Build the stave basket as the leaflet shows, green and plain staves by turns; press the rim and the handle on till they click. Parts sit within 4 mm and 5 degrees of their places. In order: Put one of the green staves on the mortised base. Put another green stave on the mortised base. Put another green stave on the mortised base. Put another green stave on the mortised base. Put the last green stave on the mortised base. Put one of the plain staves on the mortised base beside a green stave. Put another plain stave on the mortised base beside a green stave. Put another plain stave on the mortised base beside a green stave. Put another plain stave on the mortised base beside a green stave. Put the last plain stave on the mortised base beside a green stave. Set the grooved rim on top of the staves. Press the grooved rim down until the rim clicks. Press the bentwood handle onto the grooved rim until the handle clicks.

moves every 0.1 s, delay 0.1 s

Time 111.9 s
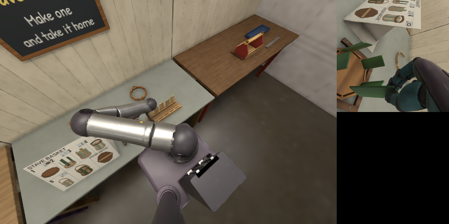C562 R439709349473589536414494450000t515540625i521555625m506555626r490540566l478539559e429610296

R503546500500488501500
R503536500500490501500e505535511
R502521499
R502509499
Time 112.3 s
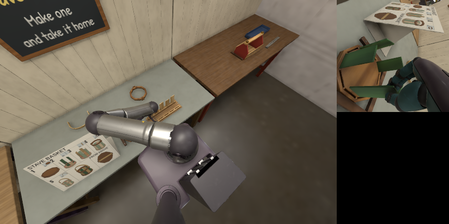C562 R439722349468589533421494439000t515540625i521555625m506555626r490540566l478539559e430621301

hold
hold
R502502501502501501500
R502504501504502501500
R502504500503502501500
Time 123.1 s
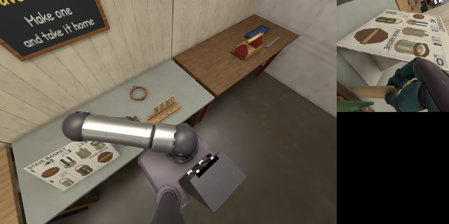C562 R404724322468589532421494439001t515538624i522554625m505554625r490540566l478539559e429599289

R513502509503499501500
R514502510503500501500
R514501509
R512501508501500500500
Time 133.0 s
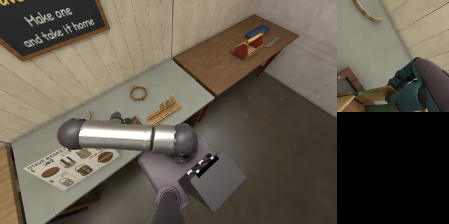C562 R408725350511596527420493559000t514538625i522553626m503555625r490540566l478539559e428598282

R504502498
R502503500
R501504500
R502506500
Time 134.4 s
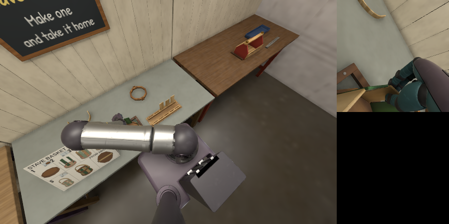C562 R409729349512596527420493559002t514538625i521555626m504555626r490540566l478539559e428602282

R505461502500501500500t500495500i500504500m499505500
R511456505501501499500t501487500i500514500m500513500
R527467514501503498500t501490500i501513500m502510500
R543482522501504497500t501493499i502509499
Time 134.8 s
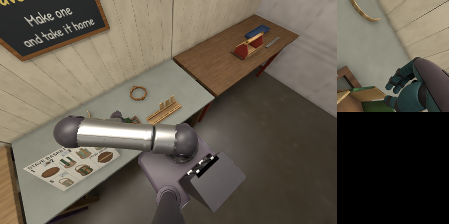C562 R411716350512595528420493560020t514529625i522563626m503565626r490540566l478539559e430589283

R553493529501506497500m502502499
R556498530502506497500i501500500m502501500
R556499530502506496500
R557500529502505496500e503506528
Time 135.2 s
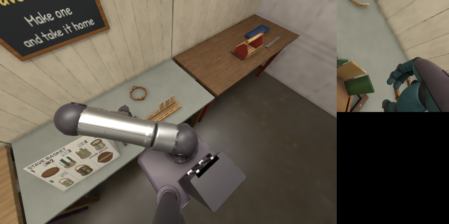C562 R427714359517594528424495564028t515525624i523569625m505568625r490540566l478539559e431587291

R557499529502505496500
R557500529502506496500
R557500530501506497500
R556500530501506497500
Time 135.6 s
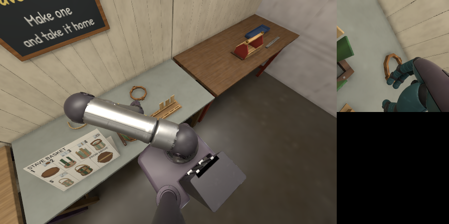C562 R447713369524593529428497569028t515525624i523568626m506569625r490540566l478539559e433589302

R557499530502506497500
R557499530502505496500
R556500529502505496500
R555502529502505496500e515515534
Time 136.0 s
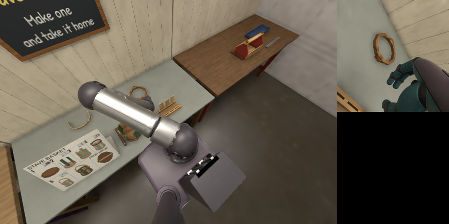C562 R467714380529591529433498574028t515525624i523568626m506569625r490540566l478539559e438592316

R547511525501505497500e513522530
R538521519501504498500
R523530511501503499500
R511533505
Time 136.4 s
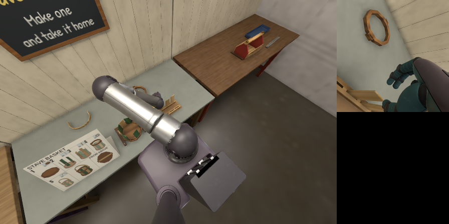C562 R484717389535589528437500578028t515525624i523568626m506569625r490540566l478539559e442599328

R503529500
R501522499
R501512499
R501505500
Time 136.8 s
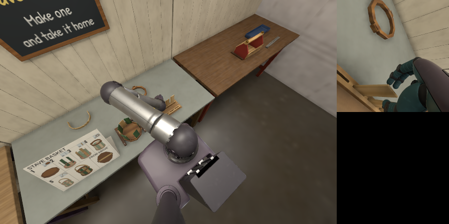C562 R487728391536589528439500579028t515525624i523568626m506569625r490540566l478539559e443610330

hold
hold
hold
Rt501513500i498491500m497489501
Rt501514500
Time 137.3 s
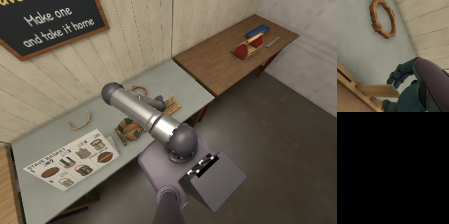C562 R487729391536589528439500579028t515525624i523568626m506569625r490540566l478539559e443611331

Ri498491500m499488499
Rt501505500i499493499
R501500499
Rt500501500
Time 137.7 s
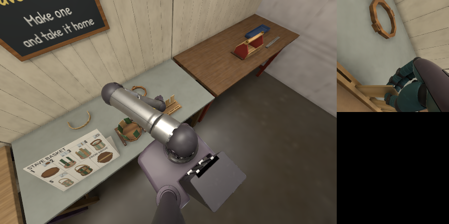C562 R487729391536589528439500579003t516538624i521557626m504556626r490540566l478539559e443611331

Rt499502500m499497499
Rt499503499i500498500m499497499
Rt499505499i500497500m499496499
Ri500496500
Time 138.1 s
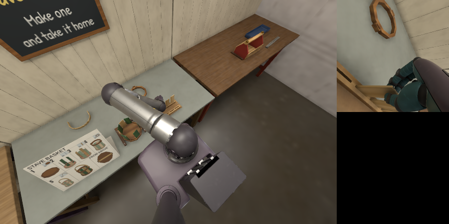C562 R487729391536589528439500579002t515538625i521555625m503554625r490540566l478539559e443611330

Rt499506499i500496500m501497499
Rt500507498i500496499m502497498
Rt500508497i500497498m503498498
Rt500508496i501505500
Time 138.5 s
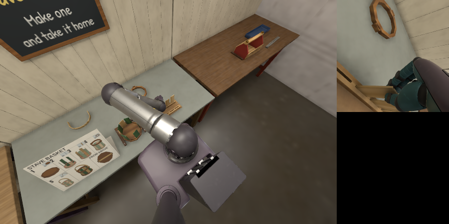C562 R487729391536589528439500579000t515539625i521554626m504554626r490540566l478539559e443611330

Re504494506
Re509490512
R501498500t499498501i499496499m497498500e513486516
R501489500t498497502m497497500e510481511
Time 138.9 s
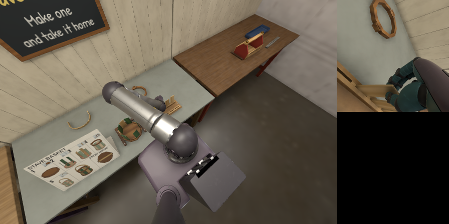C562 R487730391536589528439500579002t515541623i522559626m506556625r490540566l478539559e446609334

R501477499t498497502m497495499e506473504
R498464495500501500500m498495499e500462494
R495459487500503500500t500503500m500497499
R486468472501504500500t501507498m502500499
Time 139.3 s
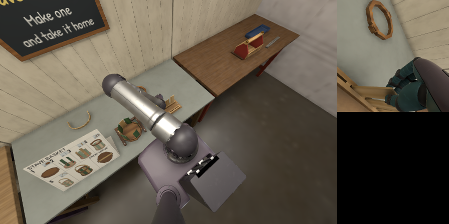C562 R487722390536589528439499579002t513536626i521554625m502552625r490540566l478539559e447601334

R477484456501505501500t502510497m503503499
R471496446501505501500t503511495m503504499
R469500442501505500500t503511493m503503499
R469500442501505500500i499496499
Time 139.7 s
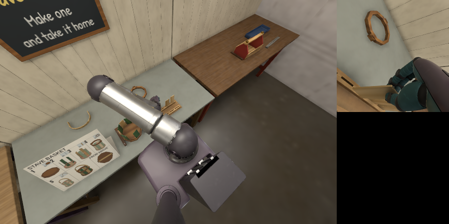C562 R479715377536589527443498582001t514540624i521556626m505556625r490540566l478539559e440593321

R469501441501505500500t501506496i499494498m500497500
R470501442501506501500
R470501442500506500500e488498418
R470500443500506500500
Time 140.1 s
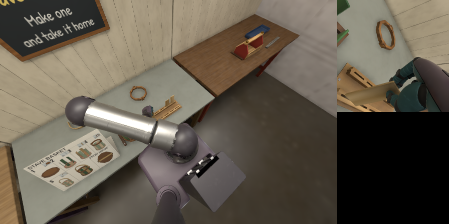C562 R468715356538589526449496586000t515542621i521556626m506557626r490540566l478539559e431592296

R470500443501505500500
R470500442501505501500
R469501442501505501500e515494430
R469501442500505501500
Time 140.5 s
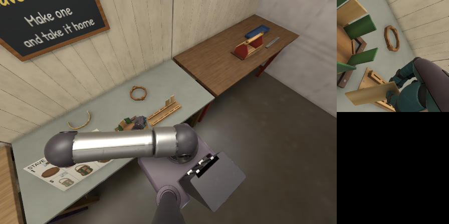C562 R455715333539589525455495589000t515542621i521556626m506557626r490540566l478539559e432591259

R469501442500506501500
R471500443500506500500
R471501446501506500500e503486506
R471509467501505499500e497502509
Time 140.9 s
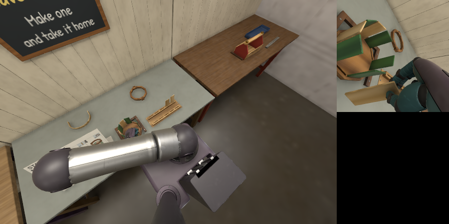C562 R445715315539589523460494592000t515542621i521556626m506557626r490540566l478539559e435585256

R472518493500504500500e491516514
R479522515500503500500e488522518
R486519523e490520517
R493511518e494513511
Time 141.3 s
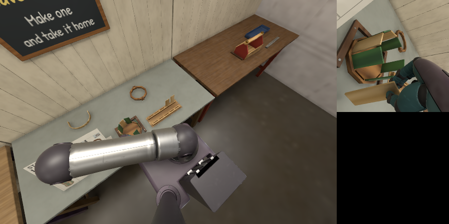C562 R434721310541589521465493594000t515542621i521556626m506557626r490540566l478539559e432590261

R498504509e498505504
hold
R502500500
hold
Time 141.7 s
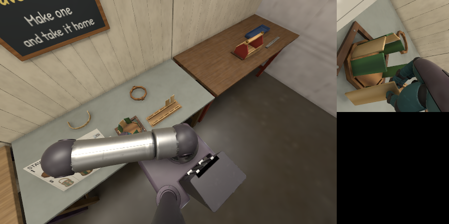C562 R433723313541589521466493594000t515542621i521556626m506557626r490540566l478539559e431591262

hold
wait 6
R502500499503498501500
R503501499507496502500
R504501497511494503500
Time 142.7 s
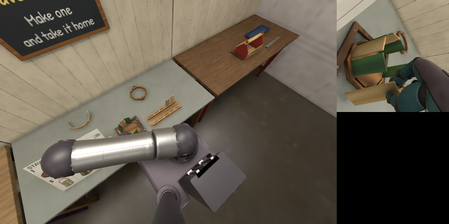C562 R433723313541589522465492593000t515542621i521556626m506557626r490540566l478539559e432592261

R504501497514493503500
R504501497514493503500
R503500498511494503500
hold
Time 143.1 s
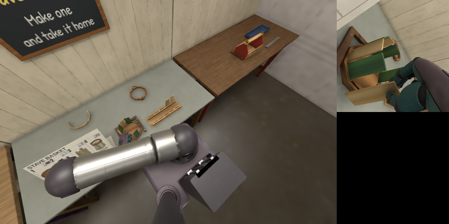C562 R434724313535585539458478588000t515542621i521556626m506557626r490540566l478539559e434599250

hold
hold
R500501505
R498501510501499500500
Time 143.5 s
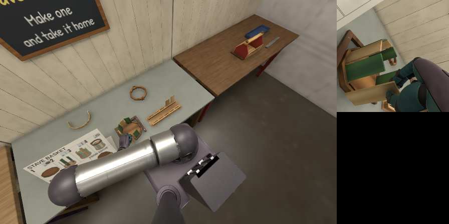C562 R434724313533584544456472585000t515542621i521556626m506557626r490540566l478539559e435602246

R497501515e498507503
R496501517e497506506
R495501515e497504506
R496501512e497504507
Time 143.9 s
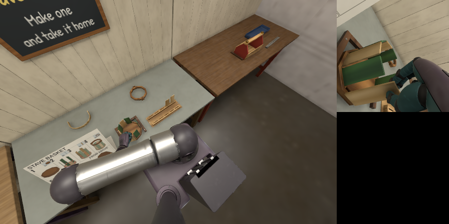C562 R432724317532583545455472585000t515542621i521556626m506557626r490540566l478539559e434603247

R498501507e498502504
R501502504e499504502
R501503501e500504499
R501504500
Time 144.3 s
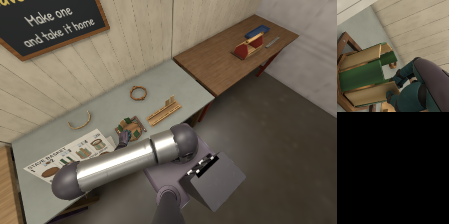C562 R431725321532583545455472585000t515542621i521556626m506557626r490540566l478539559e433605249

R501506500
R501508500
R501509500
R501508500
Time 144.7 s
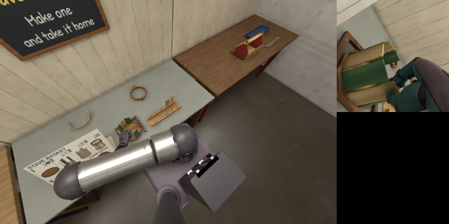C562 R431727321532583545455472585000t515542621i521556626m506557626r490540566l478539559e433607249

R502505500
hold
hold
Rt499498503i500498500m499498500
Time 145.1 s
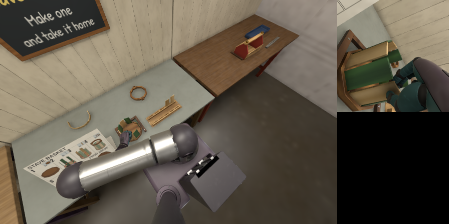C562 R431730321532583545455471585000t515542621i521556626m506557626r490540566l478539559e433609249

R501499500t500499501i500499500m499499500
R501488500t500500499i500501500m500501500
R502475501t501499498i499504500m501504500
R504461505499499500500t500497499i499505500m501506500e505464497
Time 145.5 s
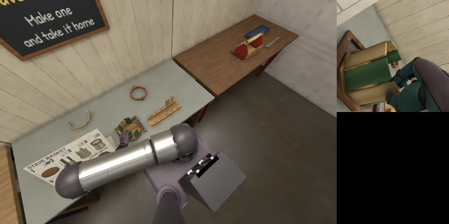C562 R431726321532583545455472585003t515540622i520558626m506558626r490540566l478539559e433605249

R510456511499499499500t500487501i501512499m500510499e507460496
R522466525498498499500t500489502i502509499m500508499
R533482538497498498500t500491502i503506499
R541494548496497498500
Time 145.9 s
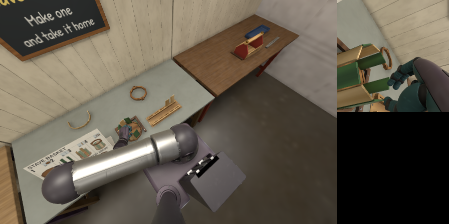C562 R435715326532584544453474584023t515529623i521568625m506568625r490540566l478539559e435596248

R543497550496497498500t500497501
R545498551496497497500i501500500
R546498550496498497500
R545499551495498498500
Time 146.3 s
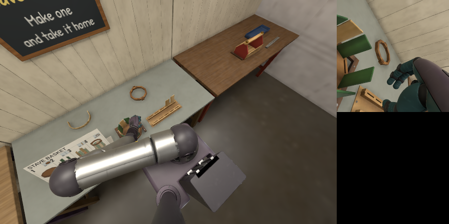C562 R452713347534585541449480584028t515525624i524568625m506568625r490540566l478539559e431603256

R544500550495497498500
R543501549495496498500
R544501548495496498500
R544500549495497499500
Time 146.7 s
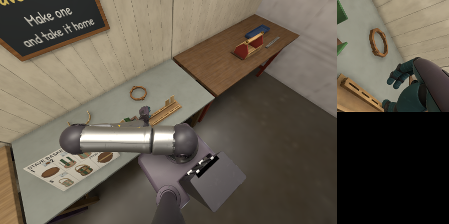C562 R468714364535586537446487583028t515525624i524568625m506568625r490540566l478539559e428603287

R544499549495497499500
R544499550495497498500
R544499550496497498500
R544499550496497498500e531500565
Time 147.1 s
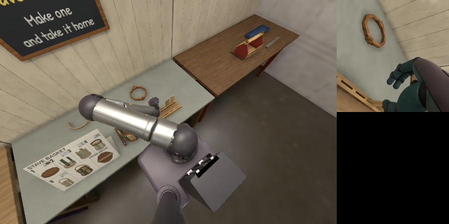C562 R483714382536588532443494582028t515525624i524568625m506568625r490540566l478539559e435602315

R543500548496497498500e534502559
R538509542496497498500e533509551
R532519535496497499500e527518540
R520529522e519527527
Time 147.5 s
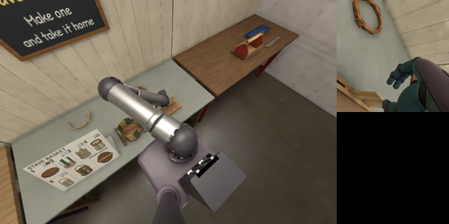C562 R497717397537588529439499580028t515525624i524568625m506568625r490540566l478539559e446605334

R509534509499499500500
R502531501
R501523499
R501512499
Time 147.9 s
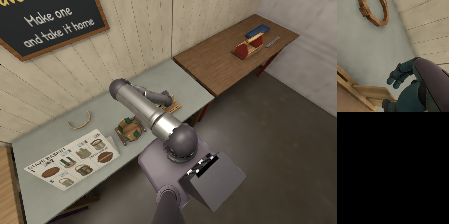C562 R499728400537589528439500579028t515525624i524568625m506568625r490540566l478539559e449615338

R500505499
hold
hold
hold
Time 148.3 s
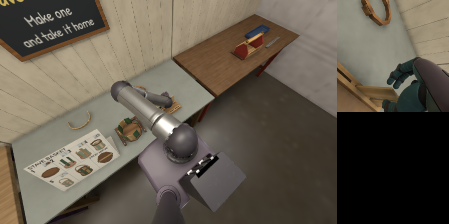C562 R499730400537589529439500579028t515525624i524568625m506568625r490540566l478539559e449616338

Rt501507500i497492500m498492500
Rt501514500i498491500m498490501
Ri498491500m499489500
Ri499491500m500492500
Ri500494500
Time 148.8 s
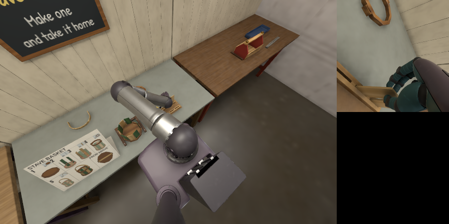C562 R499730400537589529439500579008t516536625i521560625m504559626r490540566l478539559e449616338

hold
Rt500502500m500498499
Rt500503499i500498499
Rt499505499m499497498
Rt499506498i499497499
hold
Rt500507497i498497499
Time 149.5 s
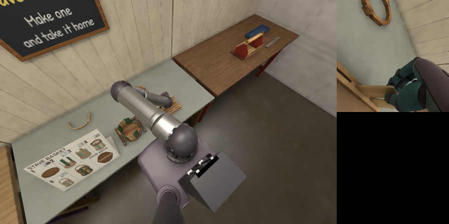C562 R499730400537589529439500579001t515539624i520555625m503554625r490540566l478539559e449616338

hold
R501498500
R501489500
R501478500
R498465498500503500500
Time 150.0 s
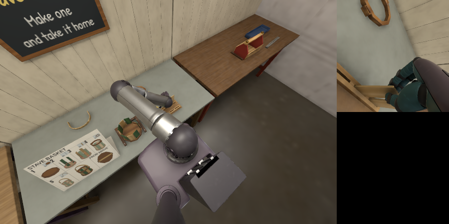C562 R499728400537588529439500579000t515539624i519555625m503554625r490540566l478539559e449615338

R493459496500507500500
R477468488501512500500e478467468
R462483480501517500500e467481450
R450495473502519500500
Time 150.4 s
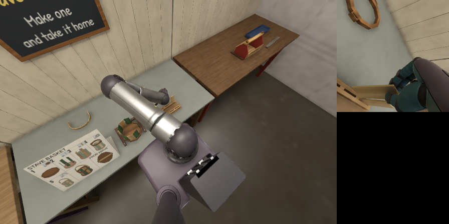C562 R492715396540588524449499586000t515539624i519555625m503554625r490540566l478539559e442601328

R446499471502521500500
R445501470501521500500
R446501471501521500500
R446501471501520500500
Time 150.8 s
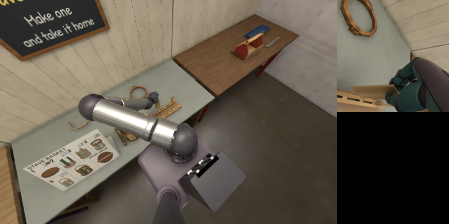C562 R473715386545588515473497596000t515539624i519555625m503554625r490540566l478539559e430604301

R446501471501520501500
R446501471501520501500
R447500471501520500500
R447500471502521500500
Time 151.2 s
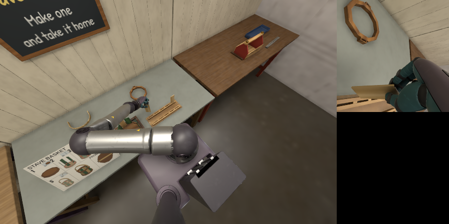C562 R456715377546588506495496600000t515539624i519555625m503554625r490540566l478539559e427614280

R448501471502521500500
R452506473501519500500
R458512477500517499500
R473519485500512499500
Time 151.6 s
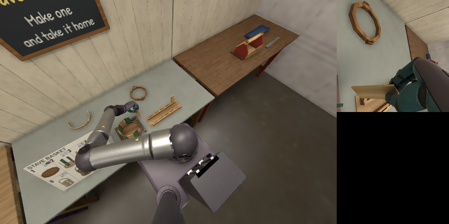C562 R435717366547588495522494597000t515539624i519555625m503554625r490540566l478539559e429627268

R488522493
R499516498
hold
R502501500500500501500
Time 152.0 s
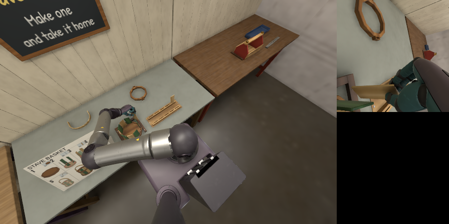C562 R432723364547588493527493596000t515539624i519555625m503554625r490540566l478539559e430632270

hold
hold
R500501495499496501500
R499502489499493502500
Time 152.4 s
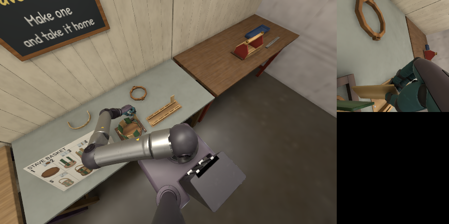C562 R432724364546588493527493596000t515539624i519555625m503554625r490540566l478539559e430632270

R498502484499492502500
R497501483499494502500
R497501485499496501500
R498501488
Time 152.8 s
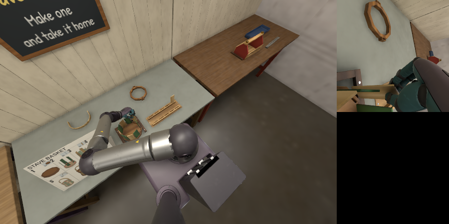C562 R430725358545589496518496598000t515539624i519555625m503554625r490540566l478539559e431630263

R500502493
R500502496
R501503498
R501504499
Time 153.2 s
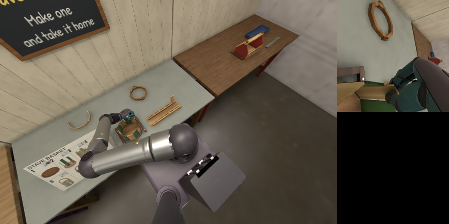C562 R430726356545589496518496598000t515539624i519555625m503554625r490540566l478539559e431630262

R501506500
R501507500
R502508500
R502508500
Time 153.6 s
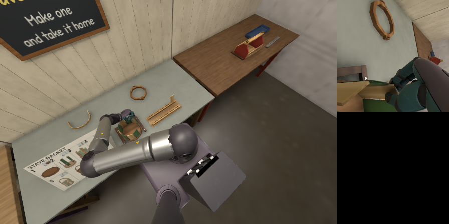C562 R430728356545589496518496598000t515539624i519555625m503554625r490540566l478539559e431632263

R502506500
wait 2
Rt500500501i501499500m501500500
R501499500t500500501i501500500
R501489500t500499500i500501500m500501500
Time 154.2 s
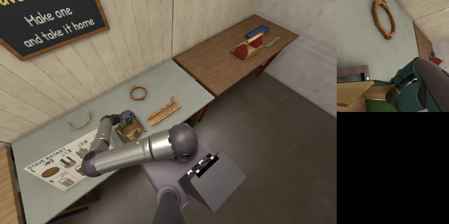C562 R430730356545589496518496598001t514539624i519555625m503554625r490540566l478539559e431633263

R502476500500499500500t500498499i499503500m499503500
R505462502500498500500t500496499i499505500m498505500
R510457505500496500500t500488500i500511500m500512500
R524466514500493500500t501489500i503510500m502510500e497474496
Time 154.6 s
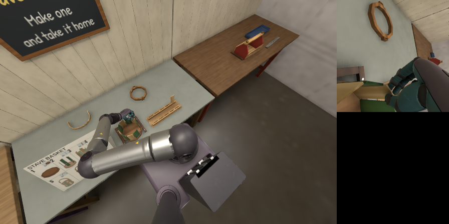C562 R430723356545589496517496599006t514536624i519558626m503557625r490540566l478539559e431628261

R539480524500489499500m503507500e497482504
R550492530500486499500i503502500m503503500
R553497533500485499500i502501500
R553499533499485499500
